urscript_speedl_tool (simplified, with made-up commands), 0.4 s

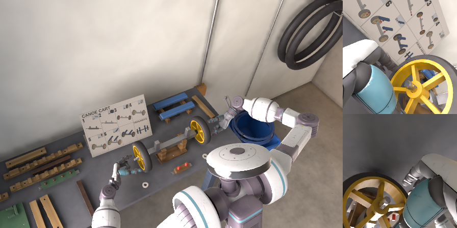R 384 1638 1221, -84 9 -53, 20 97 -14, 82, tips 21 -13 152, 22 124 154, 9 54 93. L -97 1663 956, 85 6 52, 52 -24 -82, 79, tips 21 10 153, 21 -124 154, 9 -55 93. Base. Camera 1758, 6 77 63, 100 -8 0

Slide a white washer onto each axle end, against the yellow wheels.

right: speedl(in_tool([-0.119, -0.001, -0.026, -0.59, 0.04, -0.20]), a=5)
right: rq_move(132)
right: set_thumb([0.001, 0.035, 0.000])
right: set_index([0.000, -0.034, -0.001])
right: set_middle([0.000, 0.000, 0.000])
left: speedl(in_tool([-0.043, 0.067, 0.001, 0.07, -0.65, 0.11]), a=5)
left: rq_move(143)
left: set_thumb([0.001, -0.033, 0.000])
left: set_index([0.000, 0.036, -0.001])
left: set_middle([0.000, 0.000, 0.000])
set_base([0.000, 0.000, 0.000])
